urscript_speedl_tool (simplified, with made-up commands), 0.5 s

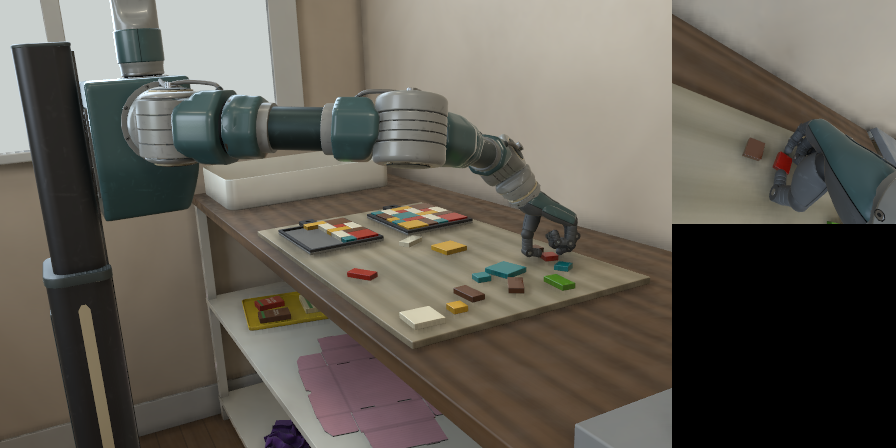R 370 385 1119, 0 100 1, 99 0 13, 15, tips 17 26 107, 17 68 108, 7 44 74, -10 40 66, -21 39 60. Base. Camera 400, -2 25 97, 100 7 0

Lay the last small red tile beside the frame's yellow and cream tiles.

speedl(in_tool([0.000, 0.000, 0.000, 0.00, 0.00, 0.00]), a=5)
rq_move(235)
set_thumb([0.000, 0.012, 0.000])
set_index([0.002, -0.012, 0.000])
set_middle([0.000, 0.000, 0.000])
set_ring([0.000, 0.000, 0.000])
set_little([0.000, 0.000, 0.000])
set_base([0.000, 0.000, 0.000])
